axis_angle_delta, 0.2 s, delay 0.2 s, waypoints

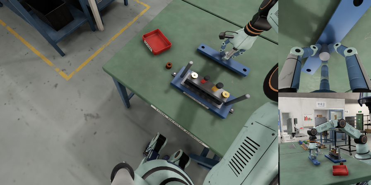R 602 144 43, 0 0 -100, 100 1 0, 18, tips 0 -17 145, 15 9 146, -14 9 146. Base. Camera 26 245 534, 28 22 -93, 62 -78 0

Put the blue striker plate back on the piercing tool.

position: -0.1 0.0 1.4; rotation: 0.55 -0.07 0.83 0.6; gripper: 3.1; thumb: 0.0 3.3 -2.3; index: -3.9 -2.3 -3.8; middle: 3.8 -2.2 -3.7
base: 0.0 0.0 0.0
